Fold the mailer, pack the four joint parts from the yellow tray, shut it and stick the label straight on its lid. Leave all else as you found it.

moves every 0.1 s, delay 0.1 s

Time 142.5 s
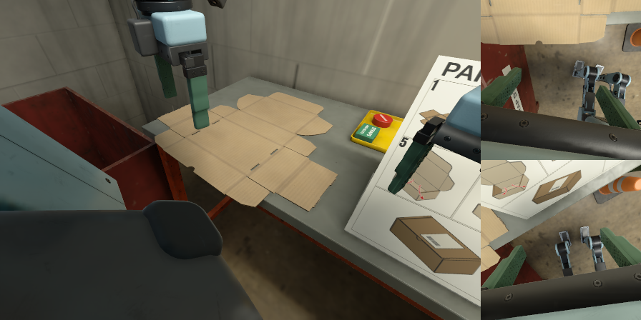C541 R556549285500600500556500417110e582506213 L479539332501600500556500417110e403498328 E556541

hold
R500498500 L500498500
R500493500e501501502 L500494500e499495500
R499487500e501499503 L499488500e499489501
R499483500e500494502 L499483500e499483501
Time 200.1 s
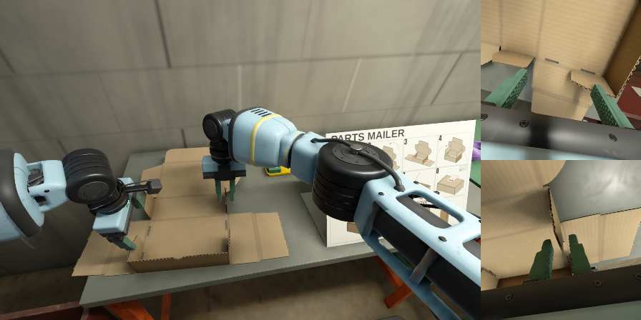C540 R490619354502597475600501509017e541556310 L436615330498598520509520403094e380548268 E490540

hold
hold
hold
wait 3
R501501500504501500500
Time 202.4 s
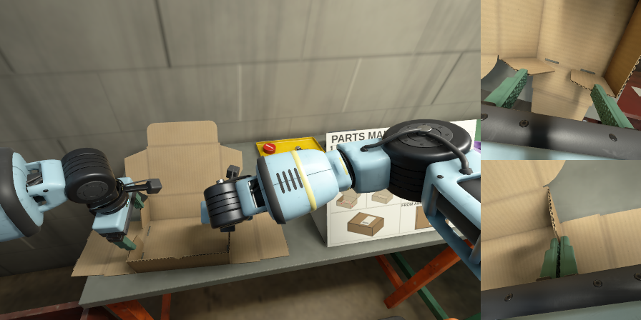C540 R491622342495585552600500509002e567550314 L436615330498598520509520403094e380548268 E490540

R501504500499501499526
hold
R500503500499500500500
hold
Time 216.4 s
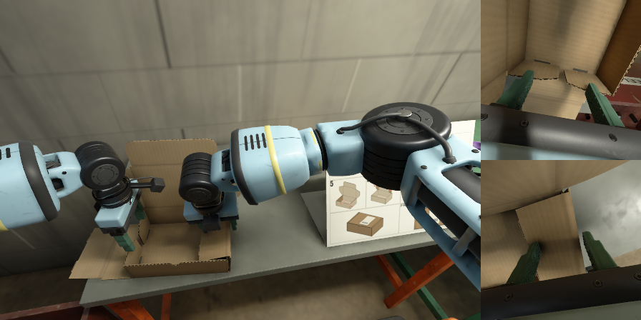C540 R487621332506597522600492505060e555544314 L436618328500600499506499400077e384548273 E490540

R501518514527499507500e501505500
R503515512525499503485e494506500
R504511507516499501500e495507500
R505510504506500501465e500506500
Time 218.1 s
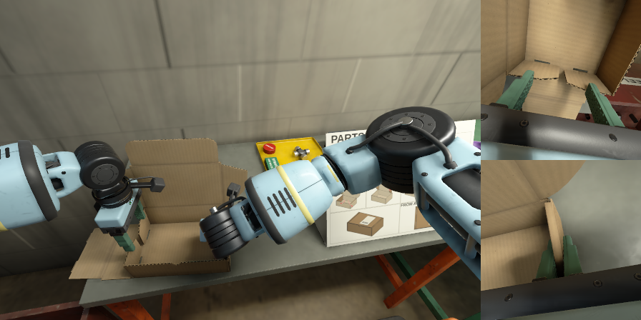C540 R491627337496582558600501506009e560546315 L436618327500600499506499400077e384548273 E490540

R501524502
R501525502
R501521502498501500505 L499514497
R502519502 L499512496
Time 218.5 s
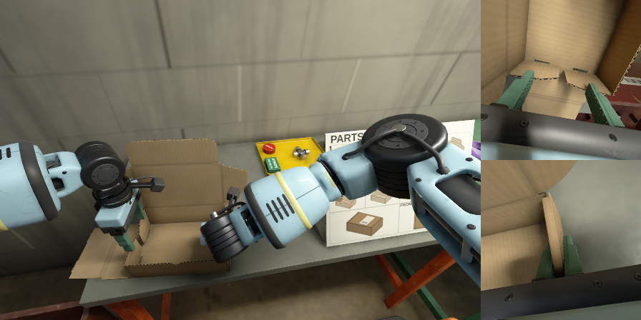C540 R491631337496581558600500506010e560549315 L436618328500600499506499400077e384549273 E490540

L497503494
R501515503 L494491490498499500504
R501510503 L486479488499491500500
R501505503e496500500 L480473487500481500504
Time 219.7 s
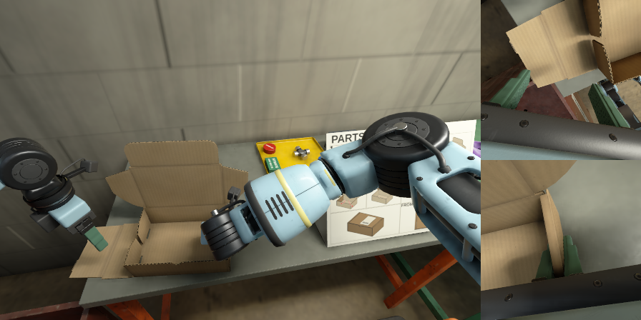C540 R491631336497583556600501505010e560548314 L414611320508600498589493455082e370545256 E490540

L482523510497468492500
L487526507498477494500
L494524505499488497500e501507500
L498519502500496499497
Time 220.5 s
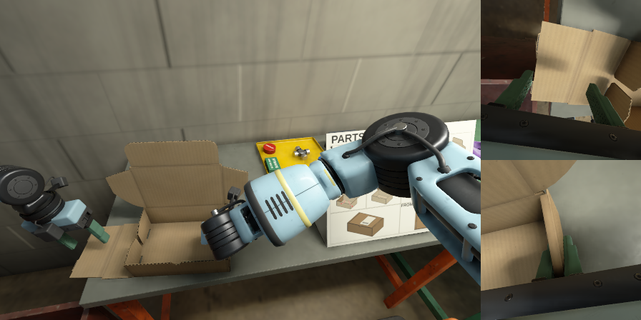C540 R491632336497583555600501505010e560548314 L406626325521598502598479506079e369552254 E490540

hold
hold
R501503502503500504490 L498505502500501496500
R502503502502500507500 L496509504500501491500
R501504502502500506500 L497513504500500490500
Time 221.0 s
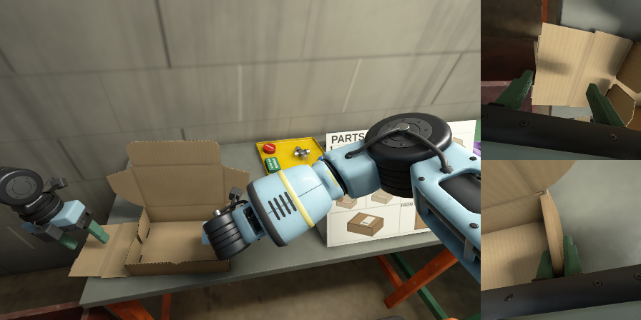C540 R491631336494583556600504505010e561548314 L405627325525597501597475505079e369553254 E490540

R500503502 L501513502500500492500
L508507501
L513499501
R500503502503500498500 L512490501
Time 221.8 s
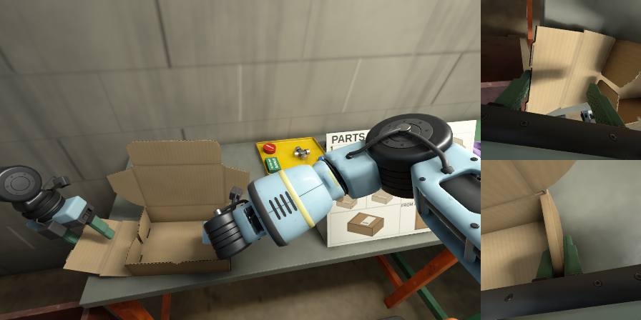C540 R492632336496583555600502506010e562548314 L411624326534594502594466505080e369555254 E490540

L517473502500500502500e501485504
L522473502500500504500
L526474502499500506493
L529478502499500509500
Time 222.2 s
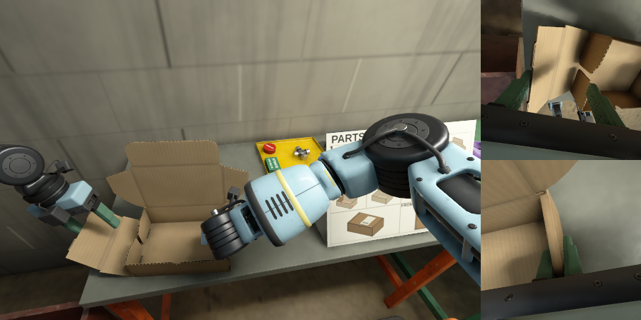C540 R491631336497583555600500505010e560548314 L419612327530596502595470505078e370549256 E490540

L531483502499500512493
L530490502499500512500
L528496502499500509500e519489522
L529500502500500502500
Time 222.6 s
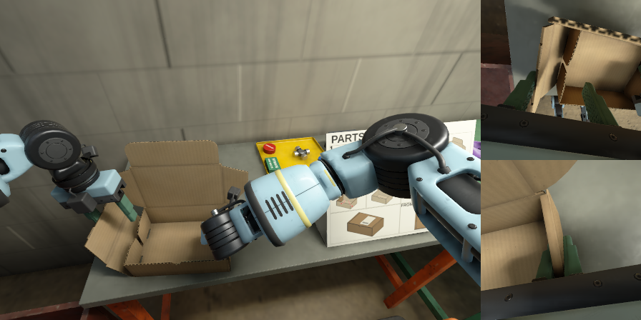C540 R491631336497583555600500505010e560548314 L431605327514599501599486505066e376544264 E490540

L530502502500500496500
R500503502 L531507502501500489500
L529513502501500484494
L521512503501500483500
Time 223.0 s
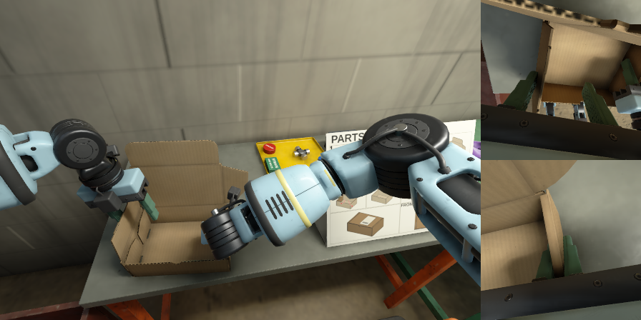C540 R491631336497583555600500505010e560548314 L444606328520598501598480506066e381543270 E490540

L514513502501500485481
L506517500500500490500
L499517500500500497475
L493515500500500508500e505497505
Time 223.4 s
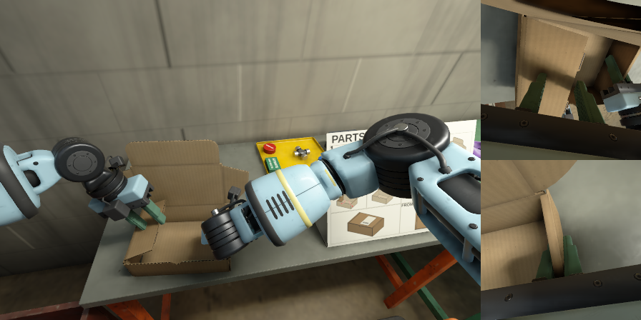C540 R492631336497583555600500505010e560548314 L449611328537593502593463505037e380551268 E490540

L491513500499501519486e514487515
L493510499497501531500e530480528
L495508500497500538500
L495502501499500532500
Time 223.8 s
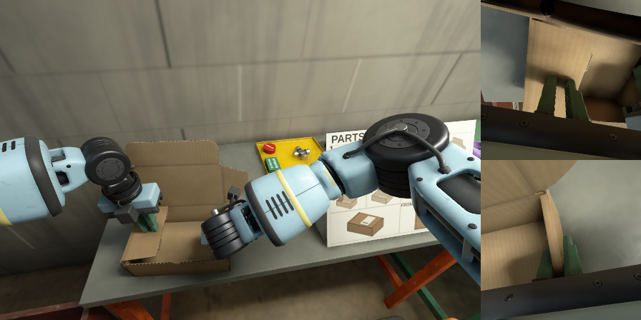C540 R491632336497583555600500506010e560548314 L446616328504600500600496505015e386547274 E490540

L492500501500500521518
L489501500500499510500
L490502500499500503534
L491504500499500500500
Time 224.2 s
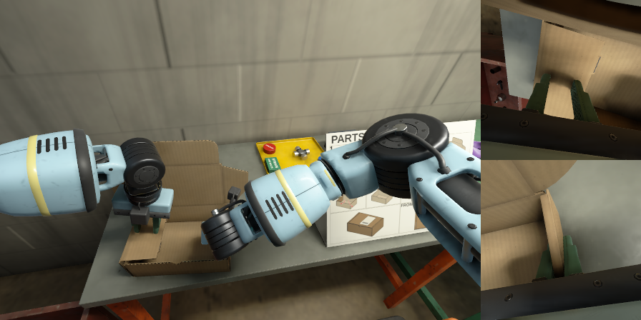C540 R491632336497583555600500505010e560548314 L443616328478598499597522506039e397542282 E490540

L492507501502500497524
L493513505512501492500
L495517509523503487494
L497519512528503487500e466513472
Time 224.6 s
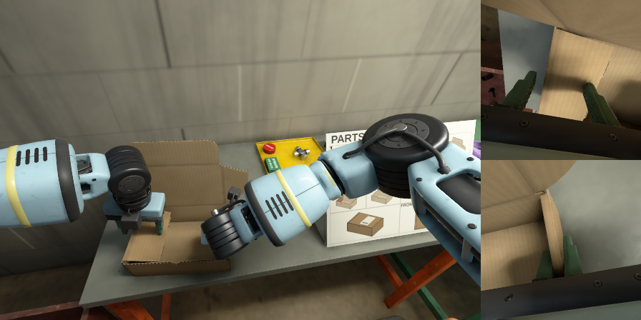C540 R491632336497583555600500505010e560548314 L440620329486598510599514506070e391544278 E490540

L498518513529502491482
L498516513528501496500
L496514511525500499486
L495512506516500500500
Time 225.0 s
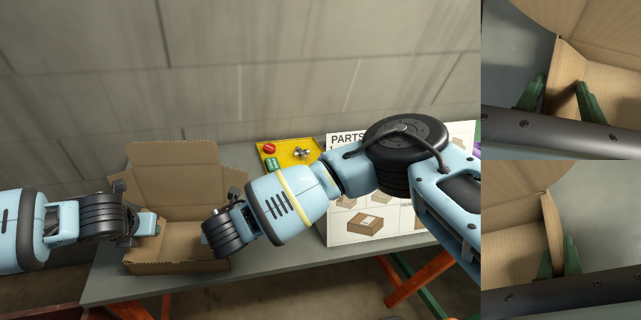C540 R491632336497583555600500505010e560548314 L439627334497587549600500505041e380551268 E490540

L495510502506500500465
L494507501
L494505501
L493505501
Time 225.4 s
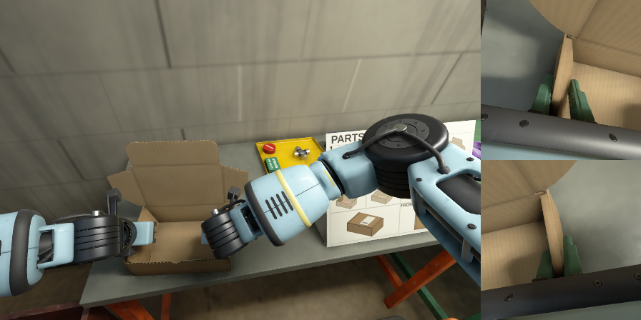C540 R491632337497583555600500505010e560548314 L437629335498582558600498505023e377556265 E490540

L493504501
L493502501
L492501501
L493501501
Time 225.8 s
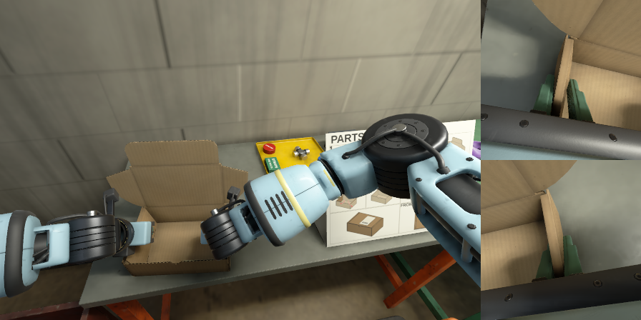C540 R491632336497583555600500505010e560548314 L436628335499582558600497505019e376556264 E490540

L495501501
hold
hold
hold
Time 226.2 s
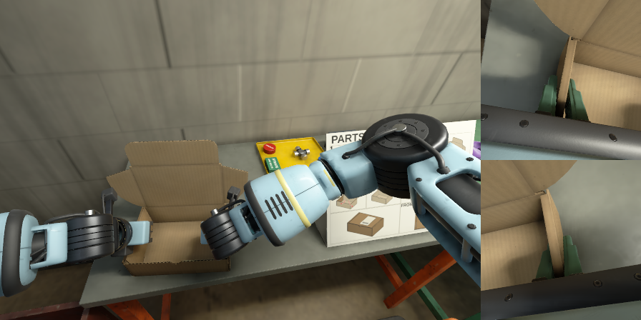C540 R491632336497583555600500505010e560548314 L435628335499582557600498505012e376555263 E490540

hold
L499502501500500502512
L500502501499500501500
L502502501497500501500e504496506
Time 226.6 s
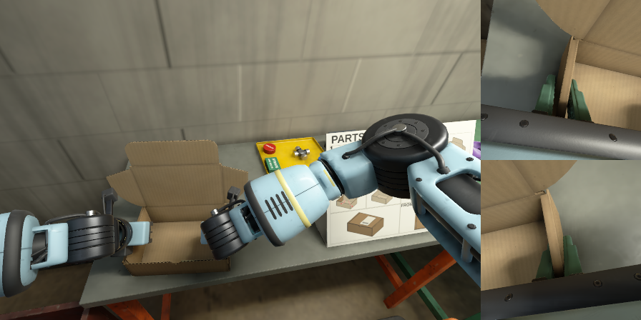C540 R491632336497583556600500505010e560548314 L435629335498582557600500505022e376555263 E490540

L501505501495500500500e506495508
L500509501492500500478
L500508501493500500500
L500506500495500500500
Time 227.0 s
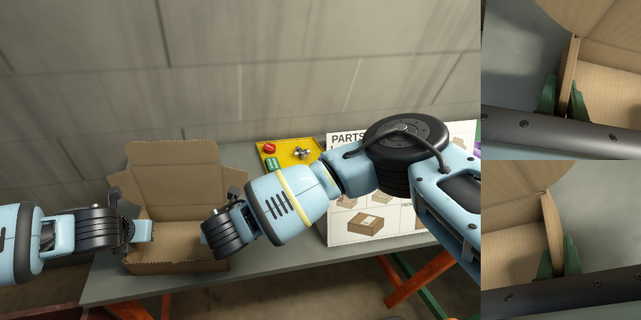C540 R491631336497583556600500505010e560548314 L436631335498586550600500505011e378553266 E490540

hold
L499505499497499500500
L498504499
hold
L498502499
L498501499
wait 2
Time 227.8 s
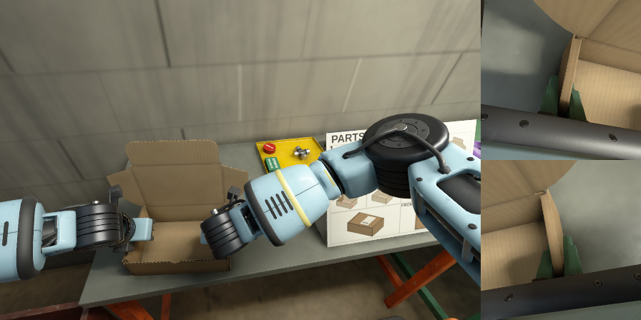C540 R491631336497583555600500505010e560548314 L435631335497587549600500505009e379553266 E490540

R500503501503499500504 L499506500498499499504
R500504501 L499512500
R500508501 L499517500
R500512501 L499521500498500500500
R500513501 L499522500
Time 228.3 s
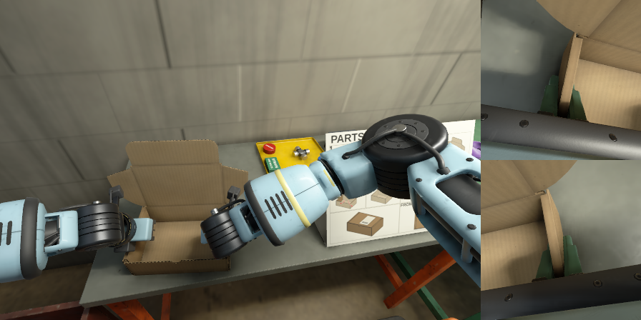C540 R491632337497583555600500505010e560549315 L435632336498588548600500505010e379554267 E490540

R500514501 L499520500499499500504
L499519500
L499517501
R500509501 L499510501
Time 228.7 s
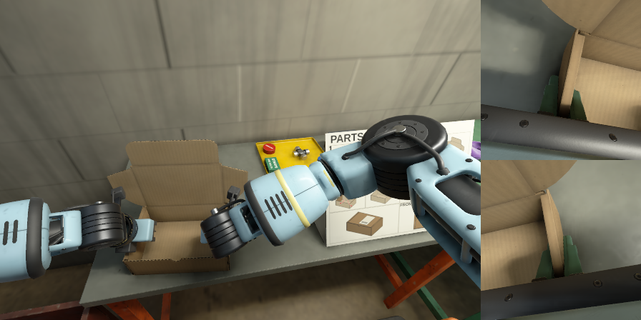C540 R491632337497583556600501505010e560549315 L435634336497589546600501505010e379555268 E490540

R500504502e497499500 L499504501
R499503506 L498503504
R498502511502497500500 L496502507501498500500
R496502516502496500500 L495502510501496500500
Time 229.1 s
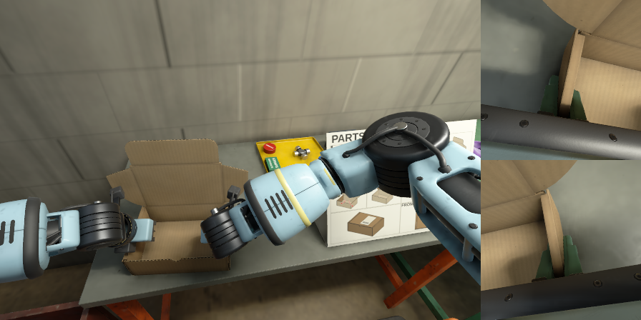C540 R491631337496583556600500506010e560548314 L435633335498589546600500505010e379554267 E490540

R496502517502496500500 L495502511501496500500
R497502514 L496502509501497500500e504498504
R498502510502498500500 L497502507
hold
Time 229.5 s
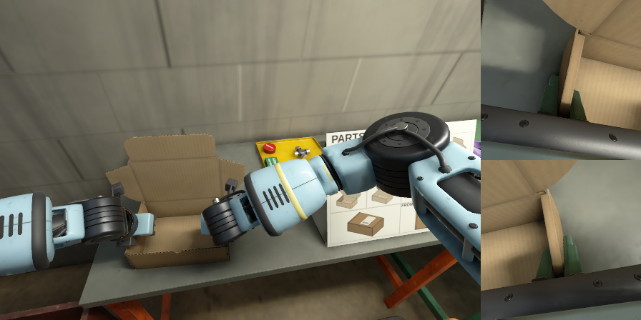C540 R490631343494583556600500510010e560548314 L434633339496589546600500509010e381554268 E490540

L498503502
R500503502 L498503501501499500500
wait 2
R500501501502500500513 L498501501501499500513
R500499502502500500517 L498498501501499500517
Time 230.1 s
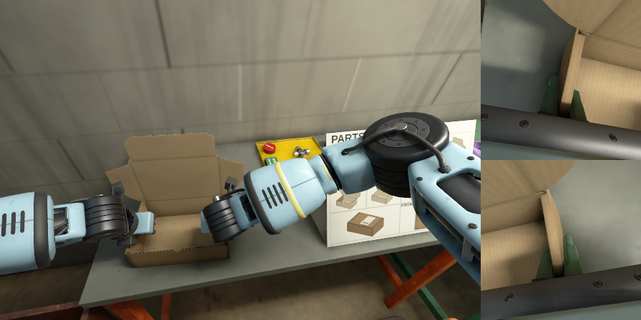C540 R489631344494583555599500510010e560548314 L434633339496589546600500510010e381554269 E490540

R499497502 L499495501
R499495503 L500492500
R500487498497500500500 L500484496499500500500
R502477492490500499500e507480500 L499476491497500500500
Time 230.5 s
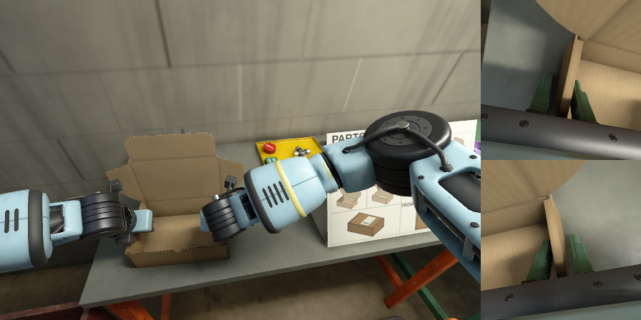C540 R489629344494583556599500510027e560547314 L433630339495589546599500511027e381553268 E490540

R505463484484500498500e513469499 L498461484492500499500
R510456477480500498506e520468498 L494450478488499499508
R524463473482500498500e532475497 L482448478488495498500
R539476471486500499512e543484495 L470452480489492498508
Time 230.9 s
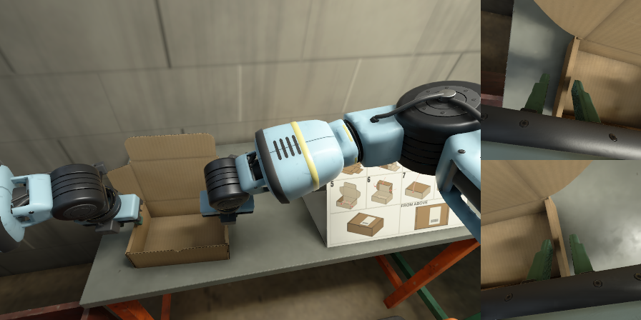C540 R493614337496593535599500510032e566536314 L431613332496593535599500512035e377544265 E490540

R550487471490500499500e552488491 L459455482491489498500
R557493471492500499505 L453455484493488498508
R559497471493500499500 L451457484494487498500
R561501472492499499500 L451458485494487499507
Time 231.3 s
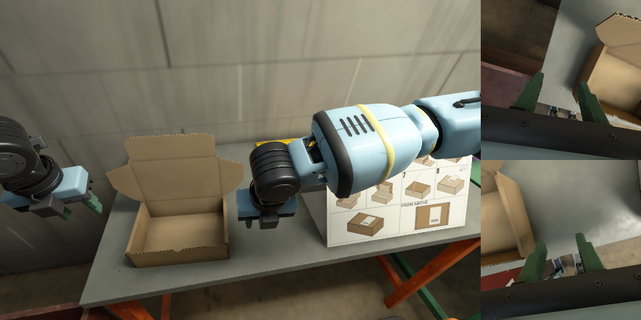C540 R515608325497597523599500510044e587531310 L413593324495597524596499528050e369535253 E490540

R561503477492499499500e558502472 L451458485494487499500e490487475
R563506482492499498500e556504467 L453460486494487499503e493488478
R564509484493498498500e556508461 L463468488495490499500e495492484
R563510485493497499500e553512456 L475480492497493499500e498495493
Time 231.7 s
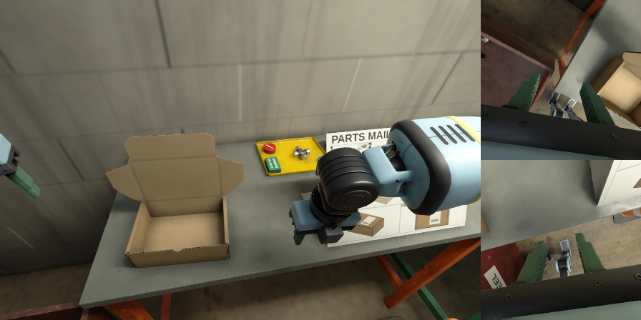C540 R541609315498599512599500512044e612532298 L393575318493599515589499545060e364530242 E490540

R563510486493497499500e549514451 L487490497498496500500
R560510487493498498500 L495497499
R546507490494499498500
R532506492496499499500
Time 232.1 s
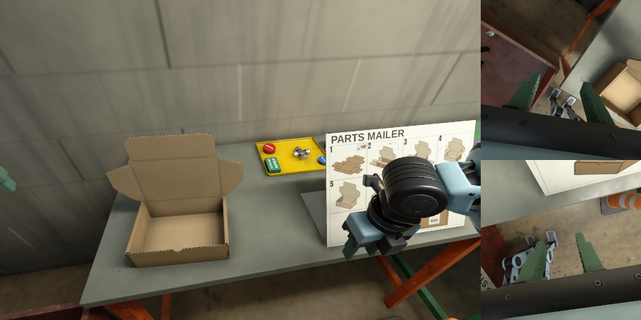C540 R567614310499600503599500516044e632538278 L389571317493599512587500549060e363528239 E490540

R516503497
R505501499
hold
hold
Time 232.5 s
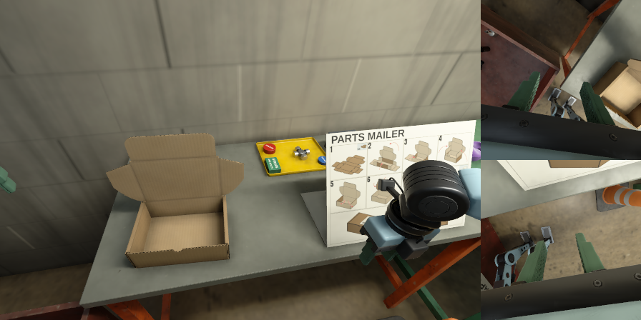C540 R573615308500600500599500517044e638541270 L389572317493599512587500549060e363528239 E490540

R500499501 L500499500
R500493501e500502498 L500492500501500500500e499508503
R500483502501500500500e501501495 L500482500e500510503
R501476501e501497493 L500474500501500500500e502503504
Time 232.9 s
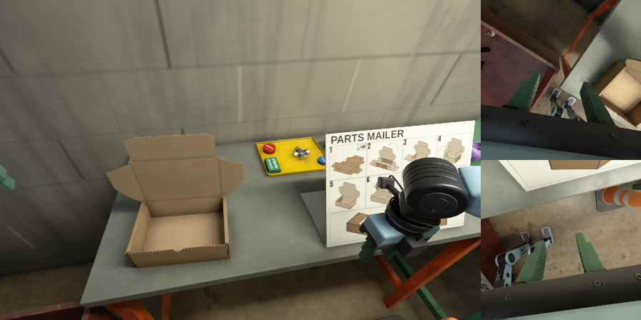C540 R572614309500600501599500517044e637542270 L388570317493599513587500549060e363531240 E490540

R501472501501500500500e501494493 L500470500501500501500e505498505
R501476500e499493494 L500476500501500501500e505497503
R500480500e498491495 L500480500e506495502
R500483500e497492495 L500483500e508495502
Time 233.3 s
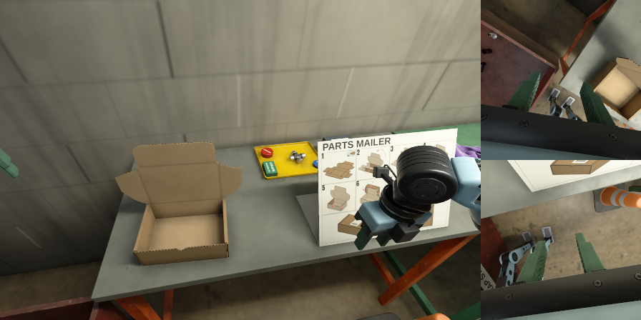C540 R572612316499600502599500517044e637550274 L387568324493599515587499549060e363541248 E490540

R500489499499500499500e496495495 L500490501499500500500e510498503
R500498498498500499500e495502496 L500501502498500500500e510505503
R500504498498500500500e497506497 L500507501498500500500e507509504
L500506501
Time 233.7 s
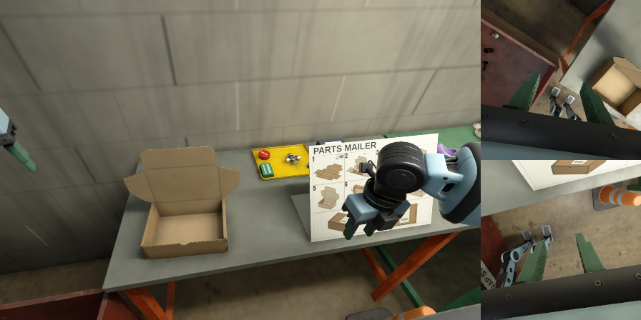C540 R570618324500600501599500517044e634557280 L386575332493599513587500549060e366549258 E490540

R500500500 L499500500500500500500
hold
hold
B501499499
